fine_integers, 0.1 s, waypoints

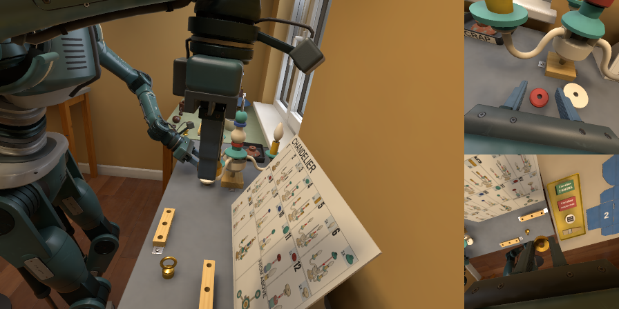R 367 -464 345, -1 0 -100, -32 -95 0, 29. L 477 95 40, 80 -20 -56, -24 -97 0, 56. Base. Camera 307 -727 483, 29 86 -42, 96 -26 12
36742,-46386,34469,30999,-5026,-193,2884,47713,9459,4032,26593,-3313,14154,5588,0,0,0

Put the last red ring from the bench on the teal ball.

36796,-46421,34518,31018,-4791,-222,0,47672,9409,3487,26604,-3325,14128,5588,3,4,1
